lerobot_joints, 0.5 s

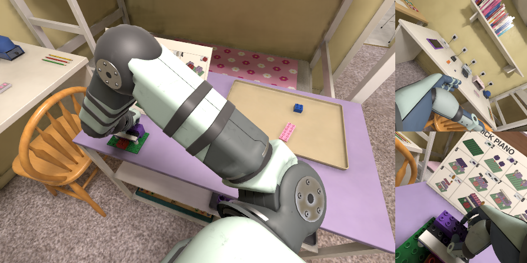R joints 125 -8 17 96 44 -3 71, 582 -200 49, 26 8 -96, 42 -91 4, 17, tips 14 19 90, 14 59 92, 5 38 53, -8 36 46. L joints 150 39 -21 142 -67 50 17, 501 261 256, 78 -62 9, -61 -73 31, 81, tips 13 10 103, 18 -89 104, 3 -89 105, -11 -90 102. Torso joints 624. Base. Head -47 53. Camera 104 -53 589, 40 -44 -80, -74 -68 0
{"right_j1.pos": 125.3, "right_j2.pos": -8.2, "right_j3.pos": 16.6, "right_j4.pos": 95.7, "right_j5.pos": 44.4, "right_j6.pos": -2.9, "right_j7.pos": 71.4, "right_grip.pos": 21, "right_thumb_x.pos": 14.0, "right_thumb_y.pos": 18.6, "right_thumb_z.pos": 90.2, "right_index_x.pos": 14.0, "right_index_y.pos": 58.9, "right_index_z.pos": 92.0, "right_middle_x.pos": 5.4, "right_middle_y.pos": 37.6, "right_middle_z.pos": 53.0, "right_ring_x.pos": -8.2, "right_ring_y.pos": 35.7, "right_ring_z.pos": 46.5, "left_j1.pos": 150.1, "left_j2.pos": 38.6, "left_j3.pos": -20.8, "left_j4.pos": 141.7, "left_j5.pos": -66.8, "left_j6.pos": 49.6, "left_j7.pos": 17.1, "left_grip.pos": 100, "left_thumb_x.pos": 12.6, "left_thumb_y.pos": 10.3, "left_thumb_z.pos": 103.3, "left_index_x.pos": 17.8, "left_index_y.pos": -89.0, "left_index_z.pos": 104.3, "left_middle_x.pos": 3.3, "left_middle_y.pos": -89.5, "left_middle_z.pos": 105.3, "left_ring_x.pos": -10.6, "left_ring_y.pos": -90.1, "left_ring_z.pos": 102.1, "t1.pos": 623.9, "forward.pos": 0.0, "left.pos": 0.0, "turn_left.pos": 0.0, "pan.pos": -47.4, "tilt.pos": 53.2}

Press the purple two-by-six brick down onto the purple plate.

{"right_j1.pos": 125.2, "right_j2.pos": -10.5, "right_j3.pos": 15.3, "right_j4.pos": 87.8, "right_j5.pos": 45.8, "right_j6.pos": -17.1, "right_j7.pos": 62.0, "right_grip.pos": 31, "right_thumb_x.pos": 12.9, "right_thumb_y.pos": 13.6, "right_thumb_z.pos": 90.3, "right_index_x.pos": 13.0, "right_index_y.pos": 65.5, "right_index_z.pos": 92.1, "right_middle_x.pos": 5.4, "right_middle_y.pos": 36.5, "right_middle_z.pos": 59.2, "right_ring_x.pos": -8.2, "right_ring_y.pos": 35.1, "right_ring_z.pos": 51.7, "left_j1.pos": 150.1, "left_j2.pos": 38.6, "left_j3.pos": -20.8, "left_j4.pos": 141.7, "left_j5.pos": -66.8, "left_j6.pos": 49.6, "left_j7.pos": 17.1, "left_grip.pos": 100, "left_thumb_x.pos": 12.6, "left_thumb_y.pos": 10.3, "left_thumb_z.pos": 103.3, "left_index_x.pos": 17.8, "left_index_y.pos": -89.0, "left_index_z.pos": 104.3, "left_middle_x.pos": 3.3, "left_middle_y.pos": -89.5, "left_middle_z.pos": 105.3, "left_ring_x.pos": -10.6, "left_ring_y.pos": -90.1, "left_ring_z.pos": 102.1, "t1.pos": 624.0, "forward.pos": 0.0, "left.pos": -0.1, "turn_left.pos": 0.0, "pan.pos": -47.3, "tilt.pos": 53.2}
